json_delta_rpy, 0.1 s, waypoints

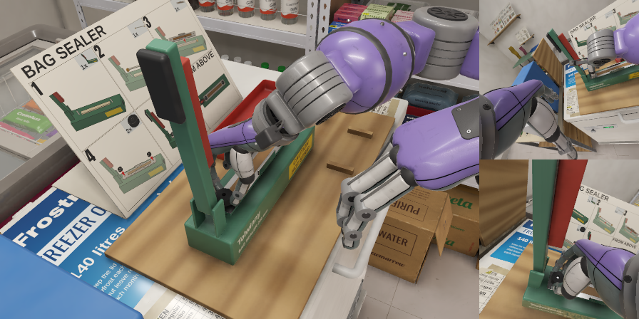R 697 -72 105, 13 21 -97, 86 -51 0, 17, tips 11 29 123, 25 61 125, 5 63 125, -10 43 56. L 482 105 274, 0 0 -100, -100 0 0, 96, tips 15 12 123, 21 -106 124, 4 -106 125, -13 -107 122. Camera 587 360 556, 14 -74 -66, -99 -14 -6

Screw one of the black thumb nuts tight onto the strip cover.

{"right": {"position": {"x": 0.1, "y": 0.1, "z": 1.0}, "rotation": {"roll": 0.1, "pitch": 0.0, "yaw": -0.4}, "grip": 0.19, "thumb": {"thumb_x": -1.0, "thumb_y": -1.0, "thumb_z": 0.0}, "index": {"index_x": 0.1, "index_y": 0.9, "index_z": 0.1}, "middle": {"middle_x": 0.2, "middle_y": 0.8, "middle_z": 0.0}, "ring": {"ring_x": 0.0, "ring_y": -0.4, "ring_z": 0.3}}, "left": {"position": {"x": 0.3, "y": 0.7, "z": 0.0}}}
